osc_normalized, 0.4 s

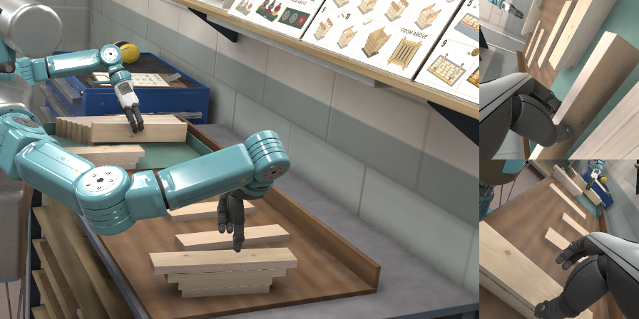R 457 -492 124, 0 0 -100, 14 99 0, 69, tips 15 5 124, 21 89 126, 4 88 125. L 539 387 83, 34 0 -94, 0 100 0, 12, tips 15 -31 125, 21 -57 126, 4 -58 126. Base. Camera -123 -1660 696, 42 85 -31, 90 -42 10

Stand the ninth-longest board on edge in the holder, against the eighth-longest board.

[0.107, -0.021, -0.186, 0.000, 0.000, 0.000, -0.44, 0.000, 0.000, 0.000, 0.000, 0.000, 0.000, 0.000, 0.000, 0.000, 0.018, 0.007, -0.061, -0.011, -0.026, -0.014, 1.00, 0.000, 0.000, 0.000, 0.000, 0.000, 0.000, 0.000, 0.000, 0.000, 0.000, 0.000, 0.000]
